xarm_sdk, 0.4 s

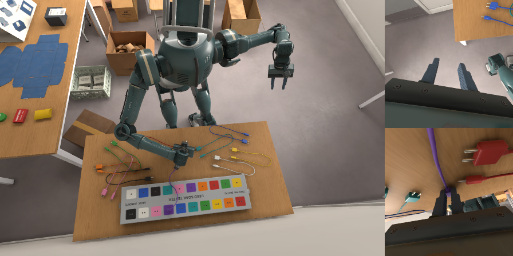R 374 -139 16, -51 30 -81, -51 -86 0, 11. L 315 398 256, 35 13 -93, -53 -79 -31, 42. Base. Camera 697 -267 1045, -37 18 -91, 36 93 4
right.set_servo_cartesian([373.6, -138.8, 15.7, 179.9, 36.0, -30.8])
right.set_gripper_position(83)
left.set_servo_cartesian([314.7, 397.6, 255.9, -161.8, -12.1, -37.4])
left.set_gripper_position(327)
base.move(0.0, 0.0, 0.0)

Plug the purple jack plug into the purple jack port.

right.set_servo_cartesian([379.7, -139.5, 48.9, 179.7, 29.8, -31.2])
right.set_gripper_position(0)
left.set_servo_cartesian([314.8, 397.6, 256.0, -161.8, -12.1, -37.4])
